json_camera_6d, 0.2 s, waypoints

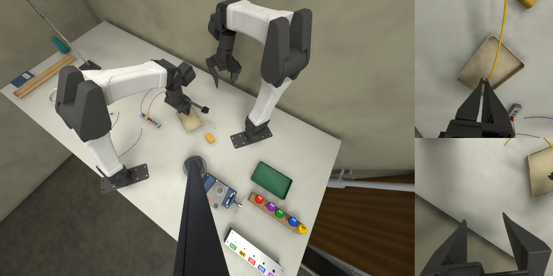R 81 -246 629, -3 43 90, -94 29 -17, 75. L -94 -115 664, -5 26 97, -56 79 -24, 6. Camera 619, 0 -36 -93
{"right": {"position": [0.081, -0.246, 0.629], "rotation": [0.333, 0.854, -0.400, -0.943, 0.290, -0.167], "gripper": 0.075}, "left": {"position": [-0.094, -0.115, 0.664], "rotation": [0.824, 0.556, -0.108, -0.564, 0.791, -0.237], "gripper": 0.006}}

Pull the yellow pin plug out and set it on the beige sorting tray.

{"right": {"position": [0.081, -0.246, 0.629], "rotation": [0.333, 0.854, -0.400, -0.943, 0.289, -0.167], "gripper": 0.075}, "left": {"position": [-0.097, -0.109, 0.672], "rotation": [0.823, 0.558, -0.108, -0.566, 0.788, -0.244], "gripper": 0.000}}
